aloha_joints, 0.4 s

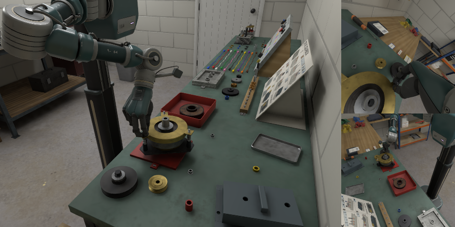R joints 78 72 -107 126 47 -99 144, 382 -344 120, 1 1 -100, 11 -99 -1, 4, tips 15 36 124, 23 52 124, 6 59 126, -10 43 56, -22 42 51. Torso joints 826. Base. Camera 713 -848 534, -37 78 -51, 91 42 -2
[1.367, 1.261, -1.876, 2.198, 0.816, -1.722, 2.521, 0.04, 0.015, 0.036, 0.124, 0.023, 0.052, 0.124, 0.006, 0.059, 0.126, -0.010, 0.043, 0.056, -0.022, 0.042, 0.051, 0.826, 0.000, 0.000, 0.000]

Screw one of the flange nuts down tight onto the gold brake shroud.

[1.375, 1.175, -1.856, 2.088, 1.038, -1.821, 2.801, 0.00, 0.017, 0.050, 0.119, 0.023, 0.052, 0.124, 0.006, 0.048, 0.121, -0.010, 0.043, 0.056, -0.021, 0.042, 0.051, 0.827, 0.000, 0.000, 0.000]
